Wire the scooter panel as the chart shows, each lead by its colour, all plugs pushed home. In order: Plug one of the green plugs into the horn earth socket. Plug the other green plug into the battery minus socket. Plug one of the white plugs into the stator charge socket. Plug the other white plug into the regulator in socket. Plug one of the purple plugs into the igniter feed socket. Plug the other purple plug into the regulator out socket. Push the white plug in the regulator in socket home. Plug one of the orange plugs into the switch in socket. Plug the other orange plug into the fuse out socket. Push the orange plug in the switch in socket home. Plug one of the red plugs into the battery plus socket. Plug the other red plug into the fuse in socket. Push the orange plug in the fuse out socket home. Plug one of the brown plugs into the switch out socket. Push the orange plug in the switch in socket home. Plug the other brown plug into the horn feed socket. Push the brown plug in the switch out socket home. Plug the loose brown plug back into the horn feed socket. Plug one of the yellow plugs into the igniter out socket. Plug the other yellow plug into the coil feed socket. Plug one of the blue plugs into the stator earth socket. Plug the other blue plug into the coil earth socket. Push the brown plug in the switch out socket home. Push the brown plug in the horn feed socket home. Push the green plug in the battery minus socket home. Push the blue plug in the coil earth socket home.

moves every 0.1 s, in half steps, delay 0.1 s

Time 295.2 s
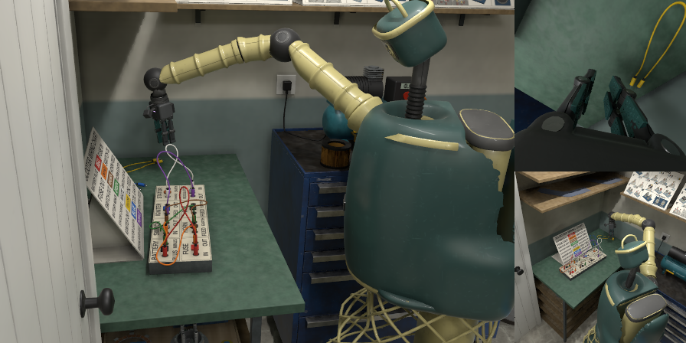C523 R409671732510599508432501573026e518581717

R431552575493488513500
R445562558490494513500
R461560540492498511500
R476540521496500510500
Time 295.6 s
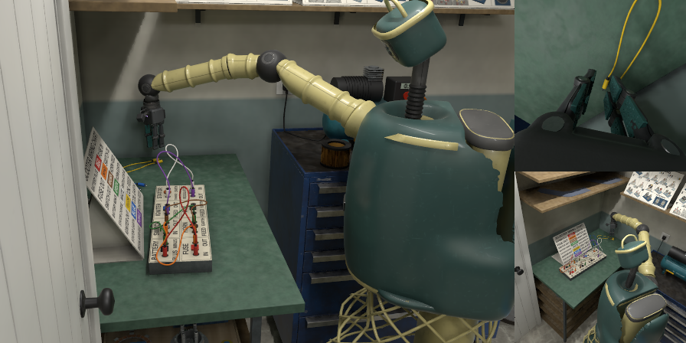C523 R398684746504600501428502569026e510599718

R487518507499500507500
R493506499
R494504497500500503500
R496502499
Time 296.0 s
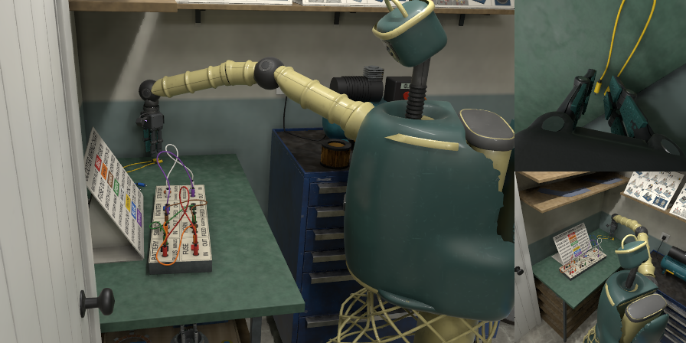C523 R396687748501600500428500569026e509602719

R497500500
hold
R500498497
hold
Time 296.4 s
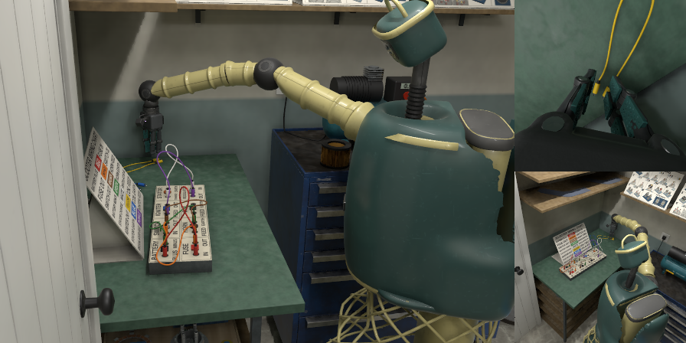C523 R396687748500600500428500569026e509603719

hold
hold
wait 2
R500498497e503504506
hold
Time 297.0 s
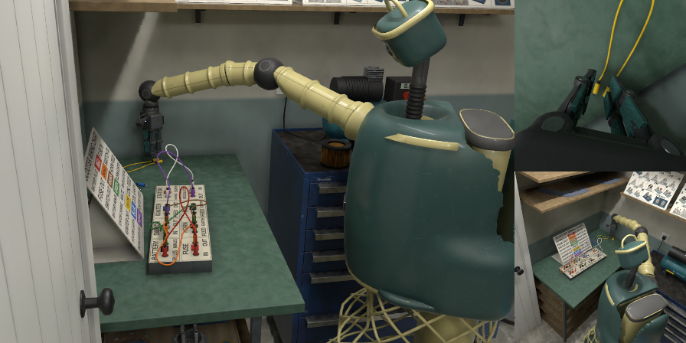C523 R396687748500600500428500569026e509603719

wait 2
R500498497
hold
R503498497
R508498497
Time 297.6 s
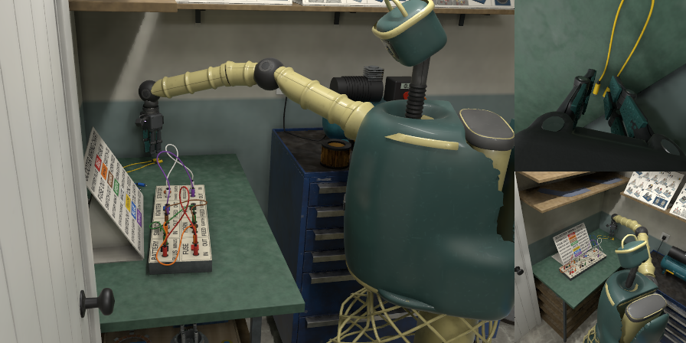C523 R396687748500600500428500569026e510603720

R508498497
R506500497
R503506497
R501516499
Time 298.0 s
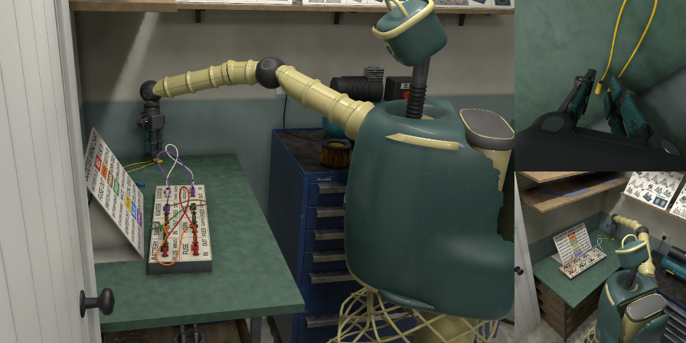C523 R397687747500600500428500569026e511602720

R503532500
R501544499
R501548499
R501542499
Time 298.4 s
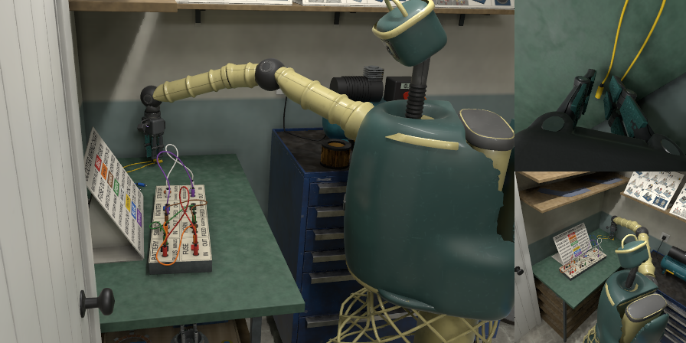C523 R397695747500600500428500569026e510606721

R500528500
R499516499
R500508497
hold
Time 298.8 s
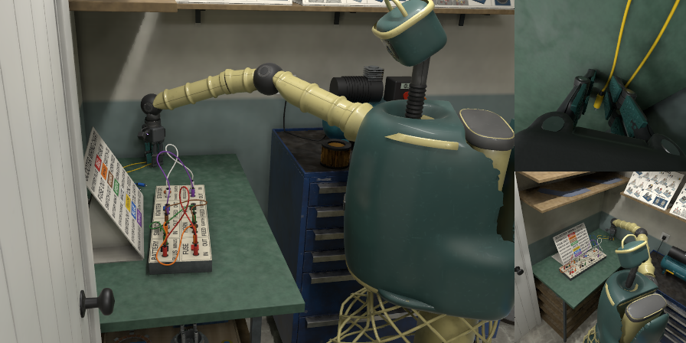C523 R397701747500600500428500569026e509608720

hold
R501498499500502500482
hold
hold
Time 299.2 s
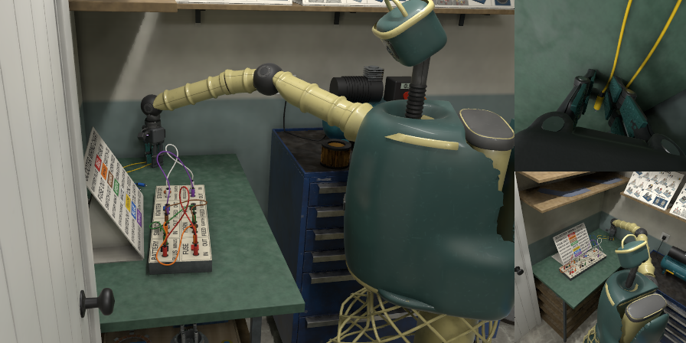C523 R397701747500600500428500570021e509608721

hold
R500496500
R500484500500500500496
R501468499500500500504
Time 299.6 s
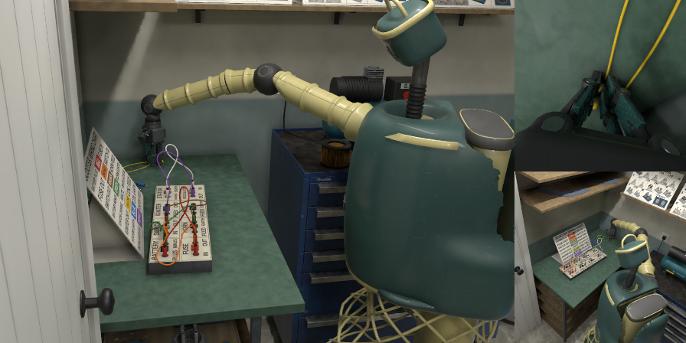C523 R397700747500600500428500570011e509607721

R500446497
R500432497
R500442497e510478501
R501464499
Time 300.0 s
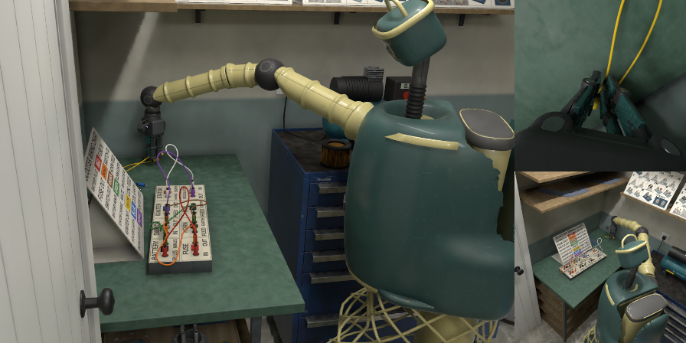C523 R397689747500600500429500570011e511601721

R500484500
hold
hold
hold
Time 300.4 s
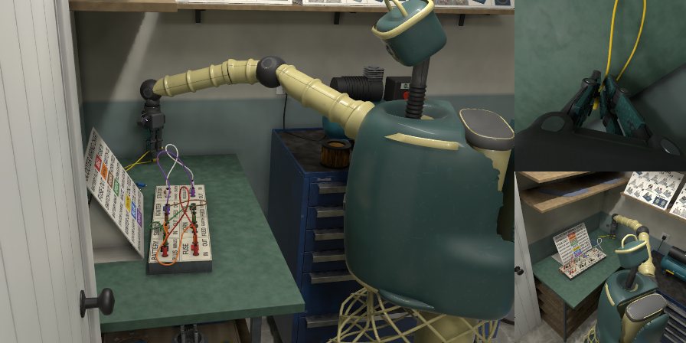C523 R397686747500600500429500570011e511601721

R504486490
R507470476501504499500
R514442455504508496500
R520420438507514493500
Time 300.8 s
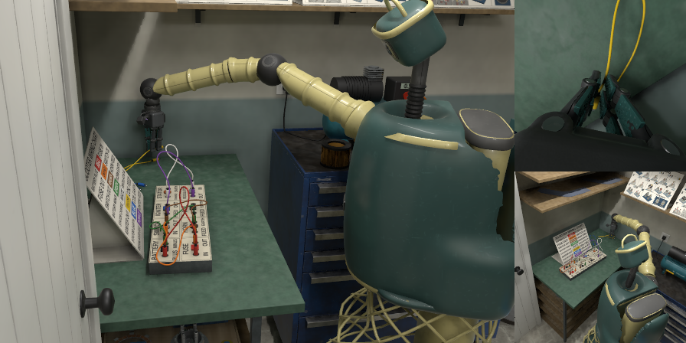C523 R398682744501600501430500571011e513595720

R522408426508516491500
R525406424507518490500
R528408424506518489500e514432466
R535412425506520489500e517436469
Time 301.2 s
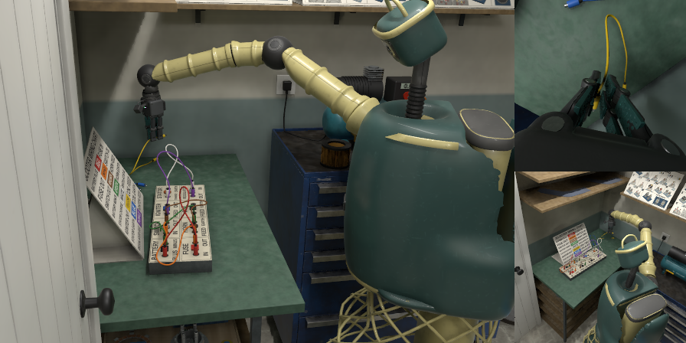C523 R403663729506600506439499579011e517578713

R549420425506524489500e530432476
R569432428503526492500
R589452436500532494500
R603470447500536497500
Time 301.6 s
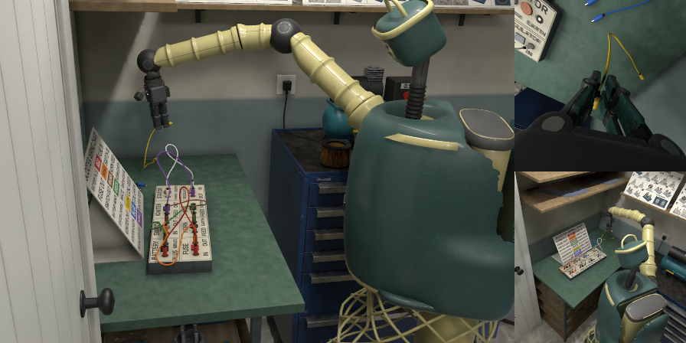C523 R416648713513599508454499589011e527562711

R610484454500538497500
R613492457497538497500e586446521
R616496457497538497500e589454524
R617498461499540499500e589456518
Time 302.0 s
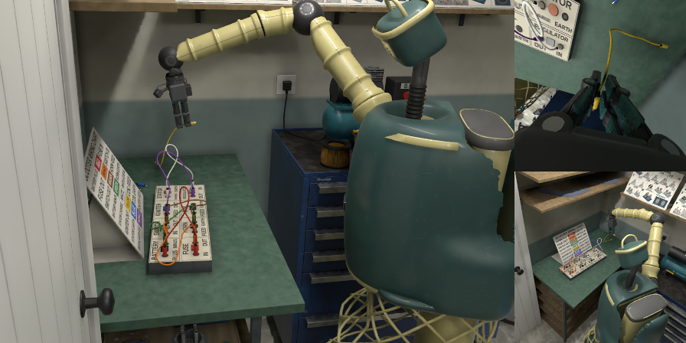C523 R439645704515599504481499598011e546549714

R616496460500540497500e589454510
R616496460500538497500e589458507
R616496460499538499500
R616496460497538497500
